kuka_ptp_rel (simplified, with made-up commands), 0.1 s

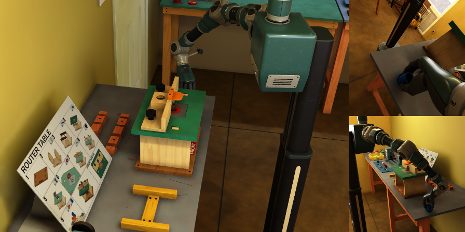R joints 51 71 -107 50 144 -74 -156, 286 -529 30, 1 0 -100, -34 94 0, 26, tips 15 25 125, 24 66 126, 6 66 126, -10 41 66, -21 39 59. Torso joints 844. Base. Camera 432 1432 1172, -4 -84 -55, -100 2 3

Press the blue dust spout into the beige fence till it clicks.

PTP_REL {A1 0.02, A2 0.04, A3 0.00, A4 0.09, A5 -0.03, A6 0.04, A7 0.04}
GRIP(9.8)
SET_thumb({thumb_x 0.5, thumb_y 2.7, thumb_z -1.0})
SET_index({index_x 0.2, index_y -2.3, index_z -0.4})
SET_middle({middle_x 0.0, middle_y -1.7, middle_z -0.5})
